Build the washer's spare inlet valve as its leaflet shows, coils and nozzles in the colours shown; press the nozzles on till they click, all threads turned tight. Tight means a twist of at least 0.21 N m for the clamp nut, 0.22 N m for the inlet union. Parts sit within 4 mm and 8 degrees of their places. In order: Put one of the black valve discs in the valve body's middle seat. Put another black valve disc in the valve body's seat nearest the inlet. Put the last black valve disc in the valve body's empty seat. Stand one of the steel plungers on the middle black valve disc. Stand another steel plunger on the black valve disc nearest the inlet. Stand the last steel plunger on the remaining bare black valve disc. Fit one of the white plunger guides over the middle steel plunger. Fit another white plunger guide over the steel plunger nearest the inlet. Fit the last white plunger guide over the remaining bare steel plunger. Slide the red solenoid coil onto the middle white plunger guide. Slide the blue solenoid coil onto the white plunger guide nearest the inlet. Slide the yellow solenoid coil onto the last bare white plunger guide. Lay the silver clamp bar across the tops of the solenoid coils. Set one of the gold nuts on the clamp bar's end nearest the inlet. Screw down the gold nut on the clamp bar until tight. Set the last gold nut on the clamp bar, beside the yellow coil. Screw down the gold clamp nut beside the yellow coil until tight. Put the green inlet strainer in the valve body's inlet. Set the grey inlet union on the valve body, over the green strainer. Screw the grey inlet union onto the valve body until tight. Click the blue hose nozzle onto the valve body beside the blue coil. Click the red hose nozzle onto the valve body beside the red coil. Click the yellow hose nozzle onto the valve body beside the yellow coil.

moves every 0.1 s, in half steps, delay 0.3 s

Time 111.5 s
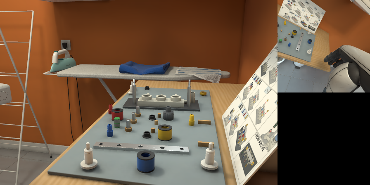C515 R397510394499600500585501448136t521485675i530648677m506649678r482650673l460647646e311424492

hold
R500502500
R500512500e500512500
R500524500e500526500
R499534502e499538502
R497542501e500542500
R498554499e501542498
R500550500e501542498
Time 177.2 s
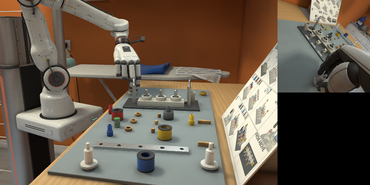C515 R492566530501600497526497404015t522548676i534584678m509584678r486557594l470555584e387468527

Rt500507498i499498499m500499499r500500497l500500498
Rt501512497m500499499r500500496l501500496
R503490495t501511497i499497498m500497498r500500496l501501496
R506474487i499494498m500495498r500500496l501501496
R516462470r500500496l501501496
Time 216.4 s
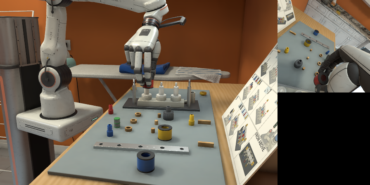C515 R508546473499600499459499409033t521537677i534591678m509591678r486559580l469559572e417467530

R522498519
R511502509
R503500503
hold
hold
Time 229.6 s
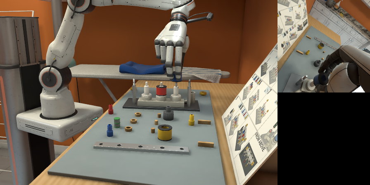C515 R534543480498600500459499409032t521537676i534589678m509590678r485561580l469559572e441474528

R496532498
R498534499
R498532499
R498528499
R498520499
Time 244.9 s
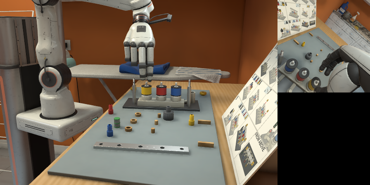C515 R506544484501600500493500400053t521526678i533609680m508592673r486558593l470556584e401466534

Ri494507497m502500484
Rm501500493
Rt500499500m501499495
R497498497t500508501i499497500
R497494483t500512502i500491501
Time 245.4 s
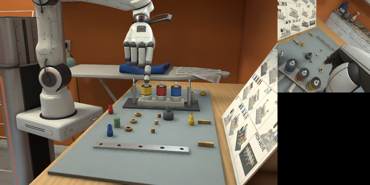C515 R506544484501600500493500400097t521484675i522644678m508562609r486558593l470556584e401466534

R496492465t500514501i500490500
R494496447t500510501i500495499
R491504434500502500500
R489508424t500504499i500495499
R488512422498504499500t500509499i500491499
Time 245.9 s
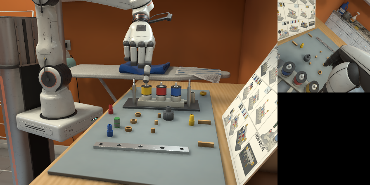C515 R505543477500600500493500400076t521500678i521631679m509562605r486558593l470556584e402466534

R487514417t500510499i500491499
R490516416498504499500t500509500i500490500
R490514416t500511500i500488495
R489514418496504498500t500511498i500487491
R487514417t500510495i501488484
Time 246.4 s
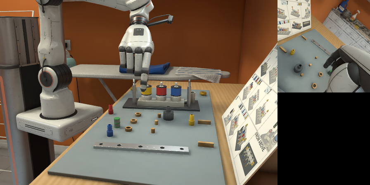C515 R502547458500600501491501400061t522509676i521622678m509562605r486558593l470556584e406466533

R488514415496504500500t500508491i502489483
R488516415t501509484i502490488
R489514418498504499500t501506488i501497495
R489516418t500504489i500498499
R489516418496504498500t500504494i500498500
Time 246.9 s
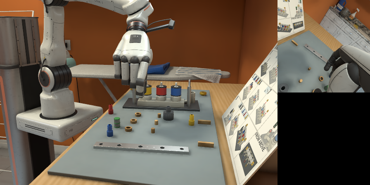C515 R500551435500600501488501401035t522525670i523601659m509562605r486558593l470556584e414467527

R489514418496504500500
R489514422t501504498
R491516430t501503499
R492516437496502498500
R493514448t501503500
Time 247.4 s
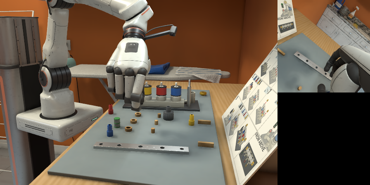C515 R497556413500600501485501401025t523533655i524596657m509562605r486558593l470556584e422469517

R495514458
R495516472498502499500
R497512483
R497506492
hold
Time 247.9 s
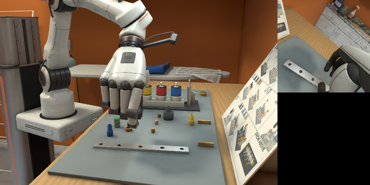C515 R495561398500600501484501401021t524537655i524596657m509562605r486558593l470556584e427473508

hold
hold
R499498502
hold
R499498502
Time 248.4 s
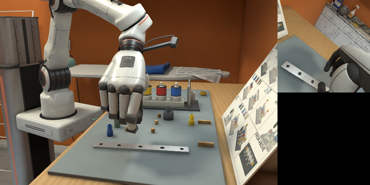C515 R494562397500600500483500401021t524537655i524596657m509561605r486558593l470556584e428474506

R498496504
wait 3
R507526499
R514552498
R513562500
R504556500
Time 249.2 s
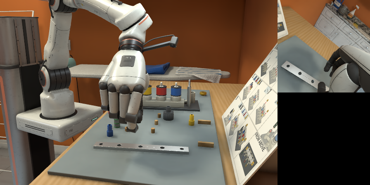C515 R495562397500600500483500401021t524537655i524596657m509561605r486558593l470556584e429474506

R500546500
R499532502
R499512502
hold
hold
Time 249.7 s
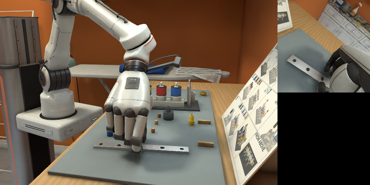C515 R497576396500600501483501401021t524537655i524596657m509562605r486558593l470556584e433477502

R498504504t500504500i500496501
hold
hold
R498506504t500498499i501495500
Ri501495500
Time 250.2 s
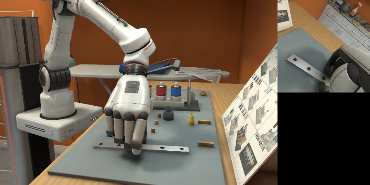C515 R497577396501600499483500401018t524539655i524595656m509561605r486558593l470556584e433477502

Ri501495500
Rt500499500i500495500
Ri500495500
Ri500495500
hold
Ri501495500
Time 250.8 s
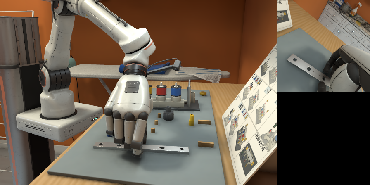C515 R497578396501600499483500401018t524538654i525591656m509561605r486558593l470556584e433477502

hold
Ri501495500
Ri500496500
Ri500496501
Ri500496501
Ri500496501
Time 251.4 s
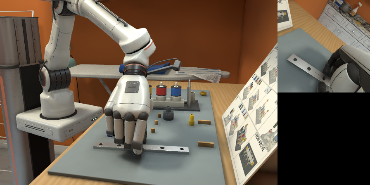C515 R497578396501600500483500401015t524538654i526587656m509561605r486558593l470556584e433477502

Ri500495500
Ri501495500
Rt501507499i501496498
Rt501515496i502491495m500500496r500500497l501500497
Rt502520493i503485491r500500496
R498494504t502520493i503484491m500500495r500500496l501501496
R499478506i503482491m500500495r500500496l501501496
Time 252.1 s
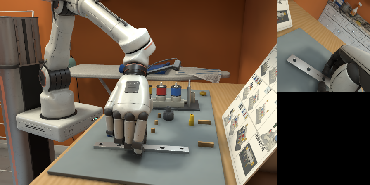C515 R497578396501600500483500401011t524540654i526582656m509561605r486558593l470556584e433477502

R502456519r500500496
R509438542m500500496r500501496l500501497
R515438568m500500496r500501496l500501497
R521448589
R524458601t502520491m500500496r500501496l500501497
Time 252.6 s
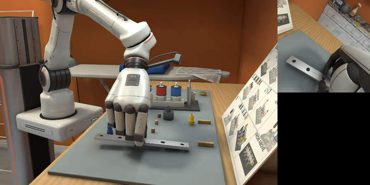C515 R498572399501600500483500401009t524542655i527582657m509562597r486557587l470557578e431476504

R524466606m500501496r500501496l500501497
R524470606
R525472608m500502498r499502498l500501498
R526472607
R524472606504500502500
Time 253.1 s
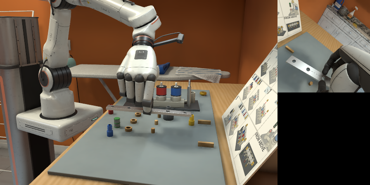C515 R504560424501600499483499401009t524542655i527582657m509562591r486559581l469559574e425470517

R525470608
R524472606
R524472606
R525472604
R523474594
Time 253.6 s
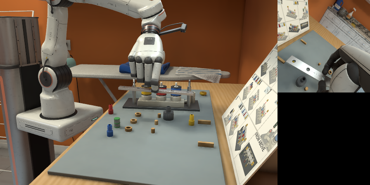C515 R511552452500600498483498401010t524542655i527582657m509564590r485560580l469560572e419468527

R518478581
R514482561
R511488543
R505494527
R500496513
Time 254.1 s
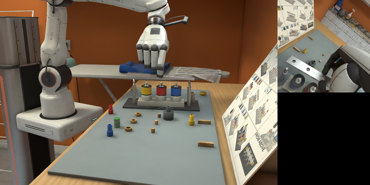C515 R518546477500600498483498401010t524542655i527582657m509564590r485560580l469560572e417467531

R500496504
hold
hold
hold
hold
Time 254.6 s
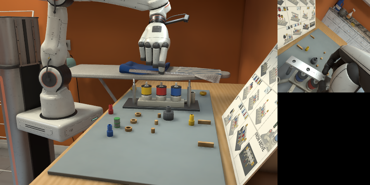C515 R519545482500600499483499401010t524542655i527582657m509564590r485560580l469560572e418467532

R496498498500502500500
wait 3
R497504497502500496500
R495510496502502492500
R494512495501502489500
R495512496501502489500
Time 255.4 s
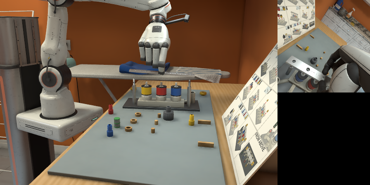C515 R519545482500600500482500402010t524542655i527582657m509564590r485560580l469560572e418467531

R497514497
R496520498
R498526499
R498532499
R498528499
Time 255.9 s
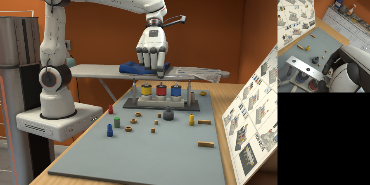C515 R519549481507600501481502402010t524542655i527582657m509564590r485560580l469560572e415467532

R498520499
R498508499
hold
R498502499
hold
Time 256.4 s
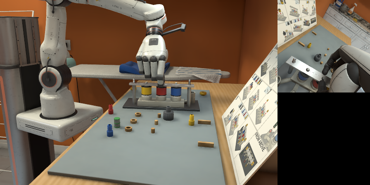C515 R519556481507600500481502402010t524542655i527582657m509564590r485560580l469560572e416467532

R498504499t502515493i502487493m500500499
Rt500505498i500495498m500500499
Rt500499500i500501500m500500501
R498502499t500498501m500500501
Rt500498501i500502500
Rt500497500i500503500
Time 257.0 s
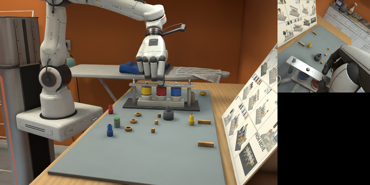C515 R519556481508600501481502402010t525542655i527582657m509564589r485560580l469560572e416467532

Rt499494500i499508499m500499502r500499502l500499502
Rt499493501i498512500m500499507r500498506l500500504
Rt499498500i497512500m500498510r500498505l500498505
Rt500501500i498504500m500499510r500498509l502497508
Rt500505499i499499500m500500508
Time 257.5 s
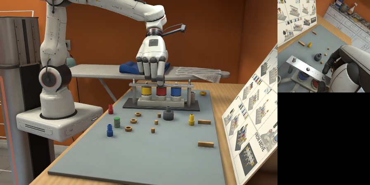C515 R519556481507600501481502402016t524538655i527586657m509564590r486560580l469559573e417467531

Ri500497500m500500505r500499506l501500504
Rt500504499r500500503l500500503
Rt501504499r500500503
Rt501504499m500500501
Rt501504499l501499501
